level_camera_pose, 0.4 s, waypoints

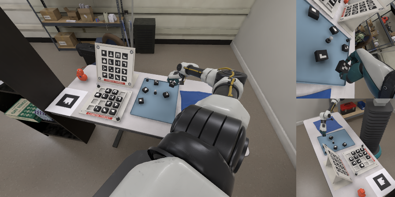R 195 650 670, 11 98 18, -87 1 50, 21, tips 15 22 124, 14 71 125, 7 43 68, -10 40 60, -21 40 55. Base. Head -50 51. Camera 732, 0 78 62, 100 0 0
R549662417511598518413501550021t500500500i500500500m500500500r500500500l500500500 B500500500 E500500

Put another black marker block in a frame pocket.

R539660413517598513420506560006t501518496i503481495m500500496r500500498l500501497
